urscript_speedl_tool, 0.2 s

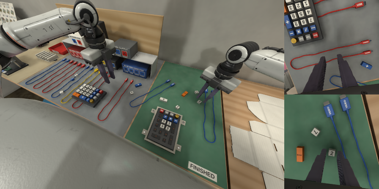R 328 420 303, 0 100 1, 61 0 -79, 28. L -165 332 364, 0 100 0, 50 0 87, 29. Base. Head 25 52. Camera 458, 0 79 62, 100 0 0

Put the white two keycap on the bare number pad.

speedl(in_tool([0.000, 0.001, 0.050, 0.00, 0.00, 0.00]), a=5) # right
rq_move(200) # right
speedl(in_tool([0.000, 0.000, 0.000, 0.00, 0.00, 0.00]), a=5) # left
rq_move(197) # left
set_base([0.000, 0.000, 0.00])
set_head([0.00, 0.00])
